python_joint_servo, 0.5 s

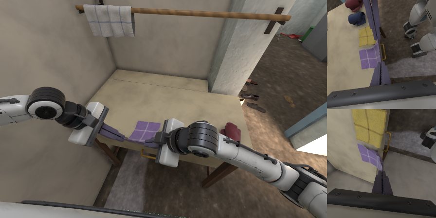R joints 39 21 -65 126 38 -77 -5, 354 87 911, 27 59 -76, -96 12 -24, 2. L joints 76 76 -90 132 81 -59 -43, 367 203 912, 18 -36 -91, -96 12 -24, 2. Torso joints 390. Base. Head 6 49. Camera 148 8 1356, 66 7 -75, 10 -100 0
right.servo_j([0.680, 0.374, -1.132, 2.201, 0.659, -1.350, -0.083])
right.gripper.move(0.002)
left.servo_j([1.327, 1.320, -1.565, 2.309, 1.421, -1.025, -0.754])
left.gripper.move(0.002)
torso.move(0.390)
base.move(0.000, 0.000, 0.000)
head.move(0.099, 0.850)

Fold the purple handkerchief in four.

right.servo_j([0.706, 0.371, -1.125, 2.193, 0.713, -1.359, -0.068])
left.servo_j([1.342, 1.305, -1.556, 2.289, 1.468, -1.057, -0.759])
left.gripper.move(0.000)
